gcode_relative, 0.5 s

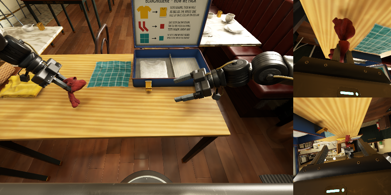R 475 -128 165, 9 86 -51, -99 10 -1, 94. L 507 341 147, 0 -53 -85, 100 0 0, 12. Base. Head 0 52. Camera 125 0 559, 61 0 -79, 0 -100 0

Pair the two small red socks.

T1 G91 G1 X-2.7 Y60.3 Z-5.9 A3.7 B-1.5 C-6.6 S80.2
T2 G91 G1 X4.6 Y-23.7 Z8.8 A-0.2 B0.0 C10.8 S6.1
